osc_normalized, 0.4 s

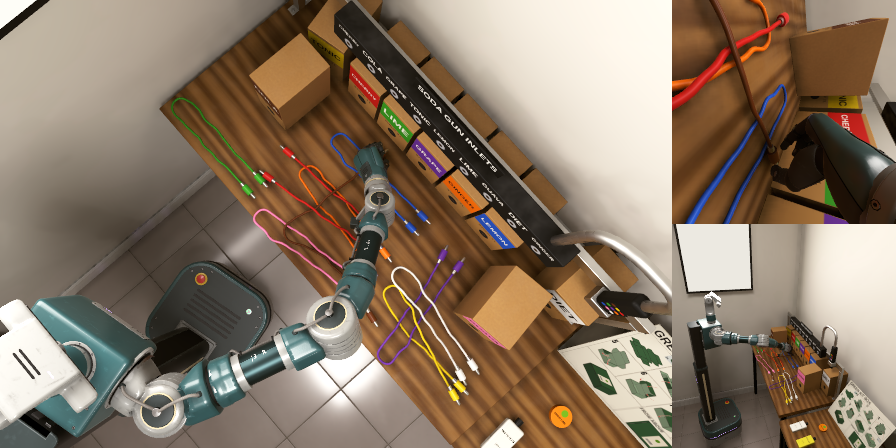R 756 -221 28, 65 -14 -74, 21 98 0, 15, tips 15 25 124, 15 68 125, 6 43 74, -10 40 66, -21 39 60. Base. Camera 445 -280 1338, 7 4 -100, 56 -83 1

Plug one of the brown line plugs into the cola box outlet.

[0.012, -0.002, -0.071, 0.005, 0.005, -0.038, 0.68, 0.000, 0.000, 0.000, 0.000, 0.000, 0.000, 0.000, 0.000, 0.000, 0.000, 0.000, 0.000, 0.000, 0.000, 0.000, 0.000, 0.000, 0.000]
